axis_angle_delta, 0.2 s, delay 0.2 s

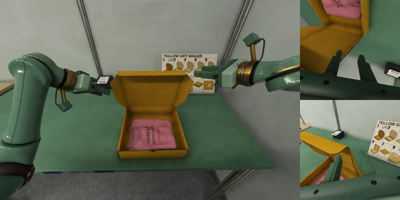R 576 -188 350, 76 58 -29, 63 -77 13, 38. L 572 193 259, 53 -50 -69, 37 87 -34, 38. Base. Head 0 38. Camera 177 0 527, 79 0 -61, 0 -100 0

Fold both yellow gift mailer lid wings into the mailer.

right position: -1.6 -1.3 -3.9; rotation: -0.76 0.65 -0.07 12.6; gripper: 3.5
left position: 0.4 -0.7 1.1; rotation: 0.62 -0.70 -0.37 16.8; gripper: 3.5
base: 0.0 0.0 0.0
